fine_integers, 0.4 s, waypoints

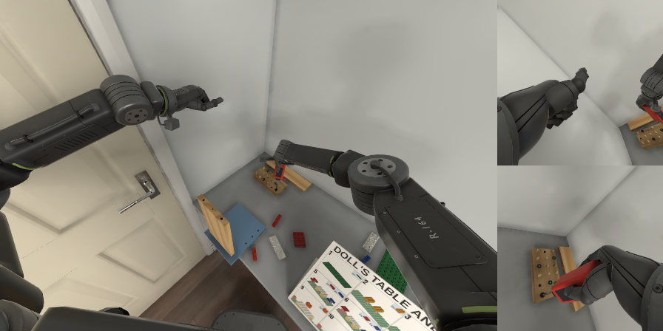R 685 -56 971, 1 -6 -100, 100 2 1, 35, tips 18 17 104, 13 65 106, 2 63 108, -12 60 104, -24 72 92. L 566 180 1287, 43 -25 -87, -75 43 -50, 0, tips 62 -73 58, 17 -36 53, 4 -34 54, -8 -31 49, -18 -32 46. Base. Camera 133 12 1557, 68 8 -73, 12 -99 0
68512,-5552,97142,21658,22004,-583,3483,1751,1657,10394,1319,6517,10638,176,6283,10773,-1175,6029,10406,-2375,7152,9217,56568,18032,128716,-14041,24303,-6515,0,6175,-7255,5770,1695,-3568,5311,430,-3379,5389,-844,-3131,4885,-1779,-3152,4564,0,0,0

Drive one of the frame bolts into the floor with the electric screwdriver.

68520,-5564,98243,21673,22010,-605,2035,1599,5328,8899,1396,4829,10345,338,4879,10419,-1013,5094,10176,-2312,7244,9263,56685,18014,128677,-14043,24307,-6510,0,6104,-7207,5761,1699,-3515,5362,433,-3373,5388,-842,-3077,4948,-1772,-3152,4551,-8,8,1
